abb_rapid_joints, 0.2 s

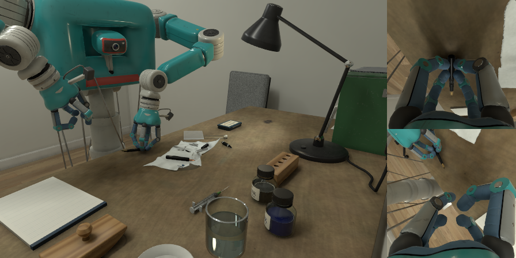R joints 83 84 -106 130 108 -30 131, 327 -223 143, 0 56 -83, 3 -83 -56, 6, tips 0 0 123, 19 0 91, 0 19 91, -19 0 91. L joints 76 17 -95 97 -109 56 139, 320 -47 16, -3 -24 -97, 78 61 -17, 12, tips 0 13 121, 12 0 121, 0 -12 121, -13 0 121. Torso joints 440. Camera 930 -500 315, -63 72 -31, 75 66 -1
T_ROB_R: MoveAbsJ [82.9,83.6,-106.4,130.0,108.1,-30.4,130.9], vmax, fine, tool0;
T_ROB_R: g_MoveTo 6.1;
T_ROB_R: Set_thumb [0.0,0.0,123.3];
T_ROB_R: Set_index [19.2,0.0,90.9];
T_ROB_R: Set_middle [0.0,19.5,90.8];
T_ROB_R: Set_ring [-19.2,0.0,90.8];
T_ROB_L: MoveAbsJ [76.3,16.7,-95.5,97.4,-109.4,56.1,139.2], vmax, fine, tool0;
T_ROB_L: g_MoveTo 11.9;
T_ROB_L: Set_thumb [0.0,12.8,121.3];
T_ROB_L: Set_index [12.4,0.0,120.8];
T_ROB_L: Set_middle [0.0,-12.5,121.1];
T_ROB_L: Set_ring [-13.0,0.0,121.1];
Set_torso [440.3];

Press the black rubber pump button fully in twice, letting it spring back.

T_ROB_R: MoveAbsJ [84.7,75.9,-109.6,130.5,97.6,-27.6,142.9], vmax, fine, tool0;
T_ROB_R: g_MoveTo 6.3;
T_ROB_R: Set_thumb [0.0,0.5,122.8];
T_ROB_R: Set_index [18.7,0.0,91.7];
T_ROB_R: Set_middle [0.0,19.3,91.3];
T_ROB_R: Set_ring [-18.5,0.0,91.3];
T_ROB_L: MoveAbsJ [76.0,16.8,-95.6,97.3,-109.5,55.9,139.2], vmax, fine, tool0;
T_ROB_L: g_MoveTo 0.0;
T_ROB_L: Set_thumb [0.0,14.1,122.2];
T_ROB_L: Set_index [11.1,-3.0,120.7];
T_ROB_L: Set_middle [-2.0,-6.4,118.2];
T_ROB_L: Set_ring [-7.0,-2.0,118.2];
